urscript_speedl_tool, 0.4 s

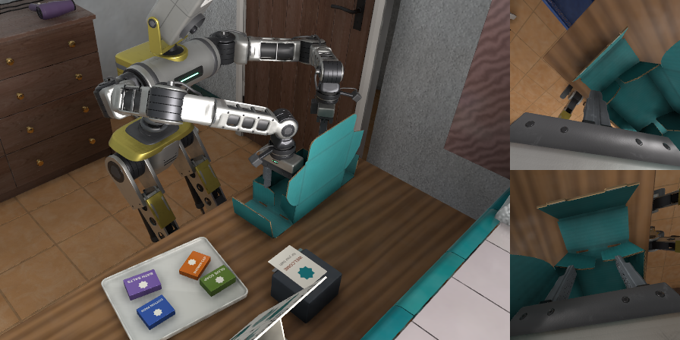R 92 848 1017, 1 100 -1, -76 2 66, 72. L 231 819 1246, -1 100 -3, -16 -3 -99, 0. Base. Camera 928, 2 61 79, 100 -3 0

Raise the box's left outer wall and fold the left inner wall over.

speedl(in_tool([0.000, -0.001, 0.001, 0.00, 0.00, 0.00]), a=5) # right
rq_move(84) # right
speedl(in_tool([0.157, -0.108, 0.033, -0.29, -0.09, 1.10]), a=5) # left
rq_move(255) # left
set_base([0.000, 0.000, 0.000])
